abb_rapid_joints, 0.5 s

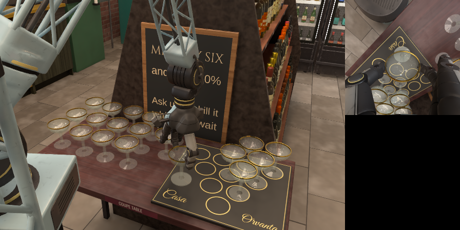R joints 51 33 10 125 -14 23 -55, 445 -352 147, 0 0 -100, 91 42 0, 79, tips 0 -52 176, 30 102 174, 0 50 178, -30 94 177. Torso joints 528. Base. Camera -348 -346 721, 88 3 -48, 4 -100 2
MoveAbsJ [51.0,32.9,10.1,124.8,-13.9,23.4,-54.8], vmax, fine, tool0;
g_MoveTo 78.8;
Set_thumb [0.0,-52.5,175.7];
Set_index [30.3,101.8,174.1];
Set_middle [0.0,49.7,178.1];
Set_ring [-30.3,94.4,176.5];
Set_torso [528.1];
Set_base [0.0,0.0,0.0];

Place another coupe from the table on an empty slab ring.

MoveAbsJ [55.8,38.0,9.5,112.9,-12.3,29.5,-57.1], vmax, fine, tool0;
g_MoveTo 63.9;
Set_thumb [0.0,-41.3,174.6];
Set_index [30.3,108.2,169.7];
Set_middle [0.0,32.6,176.1];
Set_ring [-30.3,94.3,176.6];
Set_base [0.1,0.0,0.0];
